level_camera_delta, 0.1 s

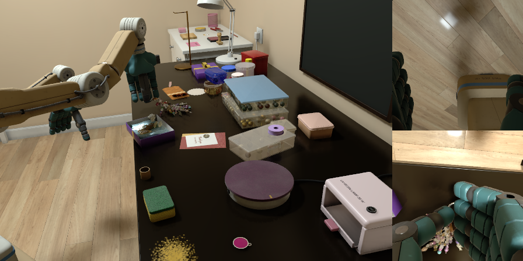R -230 462 1245, 2 100 8, -26 -7 96, 0, tips 0 -19 177, 43 5 182, 14 5 182, -14 5 182, -43 5 182. L -611 660 1369, -6 99 -9, 83 0 -56, 156, tips 0 97 180, 43 -93 183, 14 -93 183, -14 -93 183, -43 -93 183. Camera 1282, -3 45 89, 100 6 0

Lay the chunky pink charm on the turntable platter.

R515476497504499496500t500507497i500497499m500497499r500497499l500497499 L500500500
